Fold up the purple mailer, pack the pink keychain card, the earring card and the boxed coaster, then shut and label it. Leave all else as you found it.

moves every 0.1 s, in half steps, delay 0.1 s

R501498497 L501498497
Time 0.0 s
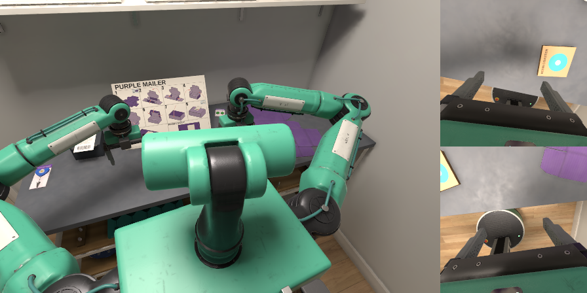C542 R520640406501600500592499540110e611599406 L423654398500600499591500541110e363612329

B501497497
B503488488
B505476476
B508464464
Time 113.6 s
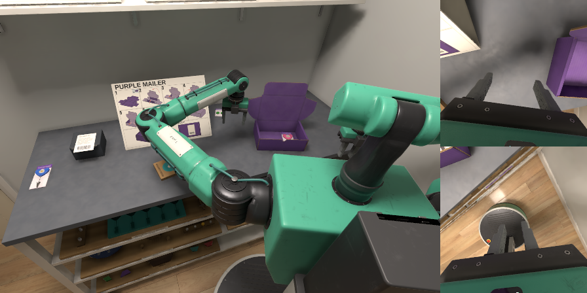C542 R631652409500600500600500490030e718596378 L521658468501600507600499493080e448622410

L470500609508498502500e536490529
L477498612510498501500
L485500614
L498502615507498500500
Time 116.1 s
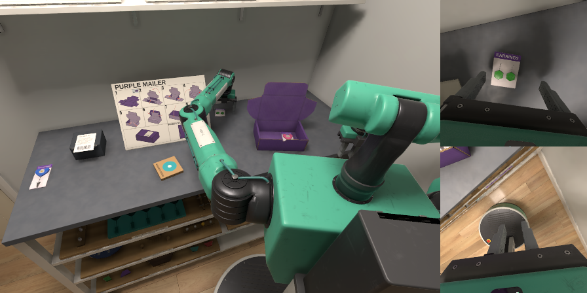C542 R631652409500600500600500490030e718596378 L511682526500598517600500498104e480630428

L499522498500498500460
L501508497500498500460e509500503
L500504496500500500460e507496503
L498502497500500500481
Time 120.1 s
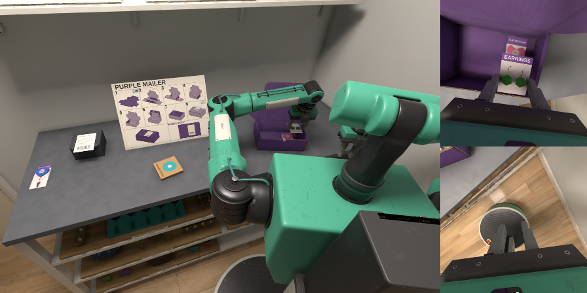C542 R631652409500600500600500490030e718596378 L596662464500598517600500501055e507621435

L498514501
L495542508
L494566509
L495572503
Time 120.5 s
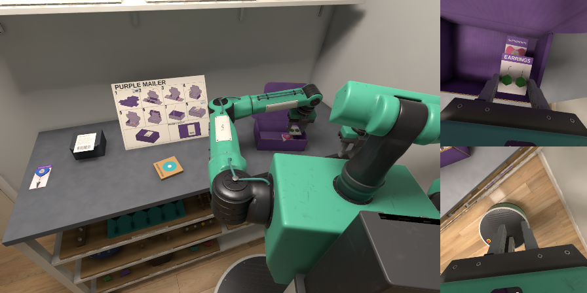C542 R631652409500600500600500490030e718596378 L596668465499599517600500501055e507623434

L497564499
L499548498
L499532498
L499522498e499508498
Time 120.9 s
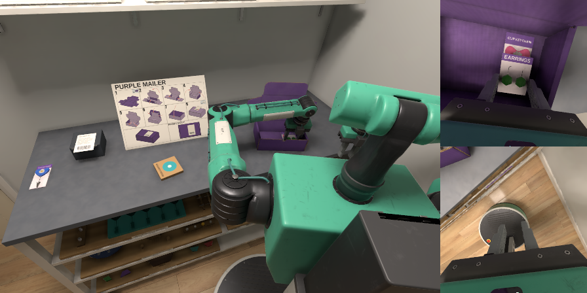C542 R631652409500600500600500490030e718596378 L596680466499598517600501501055e506631434

L497514499499500498510
L497506499500500500509
L498502497
hold
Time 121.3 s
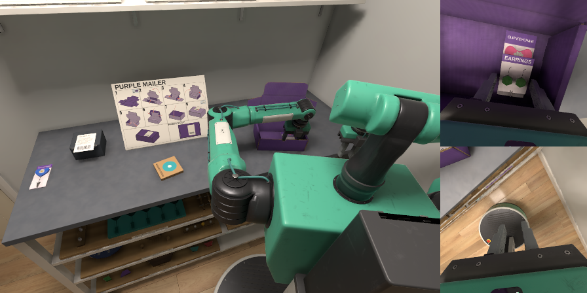C542 R631652409500600500600500490030e718596378 L595684466499598517600501501064e506632434

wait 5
L497498499
hold
L496498498
hold
hold
hold
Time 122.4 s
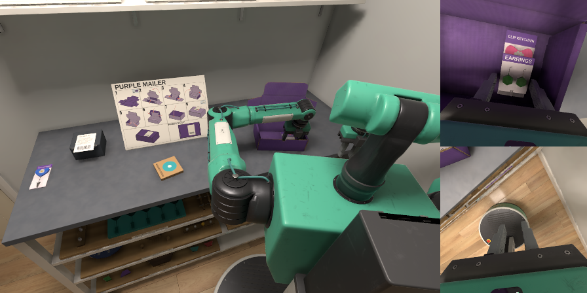C542 R631652409500600500600500490030e718595378 L595684465499598517600501501064e506632434

L499452498
L497406499
L493386497
L482396495499498498508e489444502
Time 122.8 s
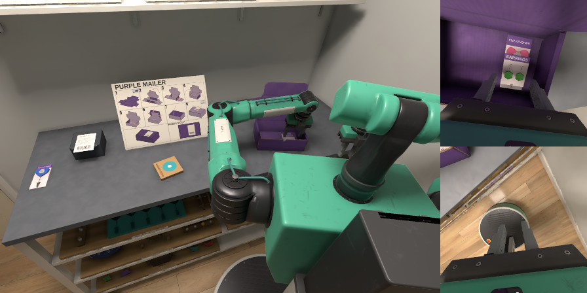C542 R631652409500600500600500490030e718595378 L595671466499598517600500501064e506628434

L447426496499496498500
L410462494497492499515
L389488490497492499500
L386496490497492499507
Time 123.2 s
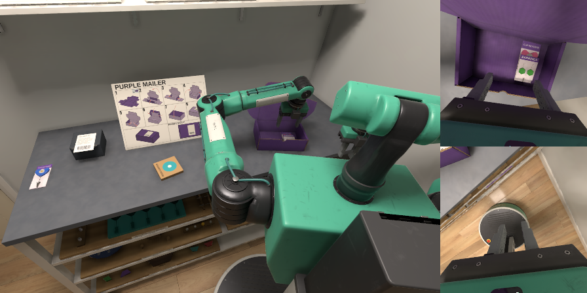C542 R631652409500600500600500490030e718596378 L579658464500599516600499506079e491620432

L388498489497490499500
L389498490497490499508e406502465
L388500489496492500500
L386498490496492500507
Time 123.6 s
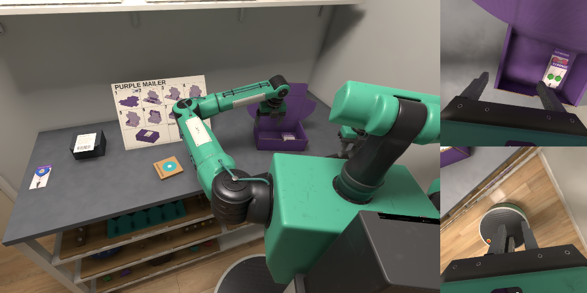C542 R631652409500600500600500490030e718596378 L558658463499599515599499512094e475621427

L388498489497492499500
L388498489497490499506
L390498485496490500500e420498442
L392498479496490500503
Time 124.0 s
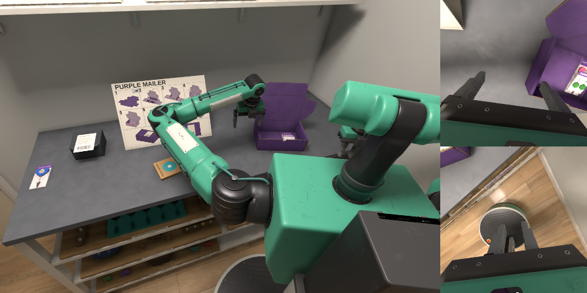C542 R631652409500600500600500490030e718596378 L531658461499599512598499519107e451622413

L394498468497490499500
L397500459497490499500
L401502450494488499500
L406502442494486499500
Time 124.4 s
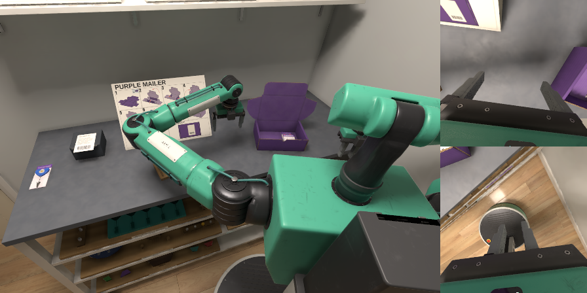C542 R631652409500600500600500490030e718596378 L512658454499599510597498525110e439623401

L408502438494486499500e438492407
L408502435496488500500
L410502434496488500500
L411504436494488499500
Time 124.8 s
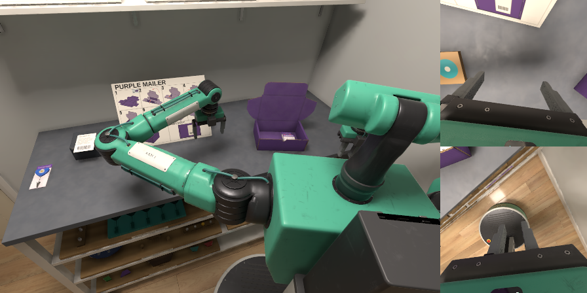C542 R631652409500600500600500490030e718596378 L489659439499600506593499536110e422621375

L410502437494486499500
L408502435494486499500
L408502435496488500500
L410504437496488500500
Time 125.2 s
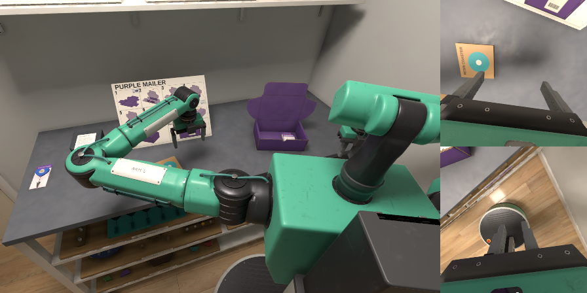C542 R631652409500600500600500490030e718596378 L469660426500600503589499545110e415619351

L414518441494488499500
L422536448496488498500
L446566471497492499500e499494446
L474584493e500502486
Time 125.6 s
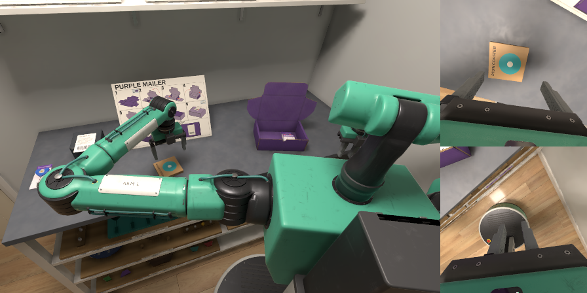C542 R631652409500600500600500490030e718596378 L453668416501600500586499552110e413616332

L492560503
L500520500
hold
hold
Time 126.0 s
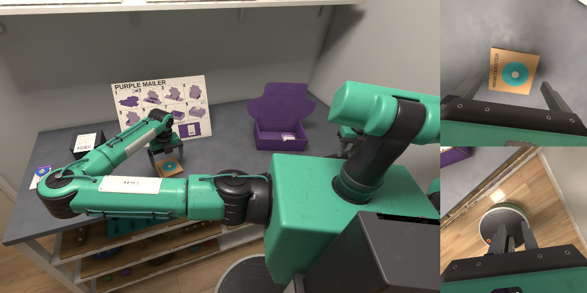C542 R631652409500600500600500490030e718596378 L452676417500600500586500552110e413616332

hold
hold
L503498501
L504498500
hold
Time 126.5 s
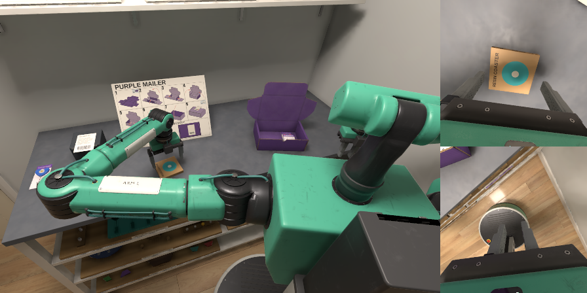C542 R631652409500600500600500490030e718596378 L452676417500600500586500552110e413616333

hold
hold
L502530492
L501558487500498500500
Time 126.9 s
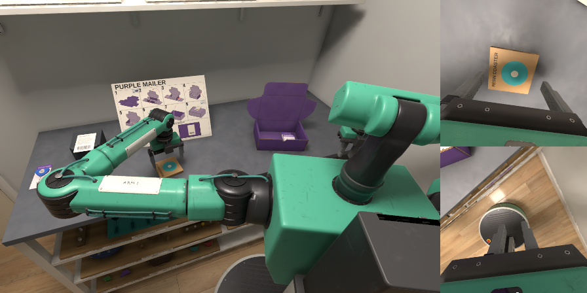C542 R631652409500600500600500490030e718596378 L452676417500600500586500552110e413616333

L501550487
L501524494500500500482
L501510497
L502506499
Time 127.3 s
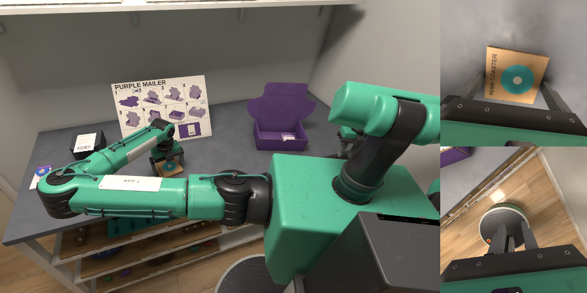C542 R631652409500600500600500490030e718596378 L452686415500600500585500552099e413616332

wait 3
L501504497501500502490
hold
hold
L502458496
L504410495
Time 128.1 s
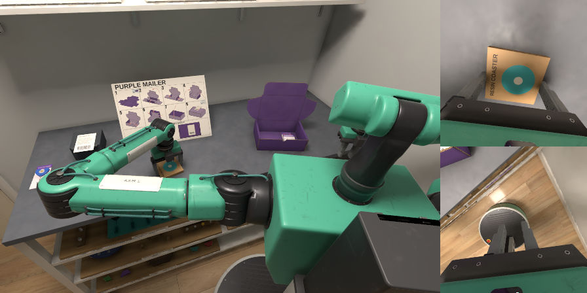C542 R631652409500600500600500490030e718596378 L452686415500600500585500552099e413616333

L511386498
L523390506500504500500
L549418528500512500500
L574450548500516500500
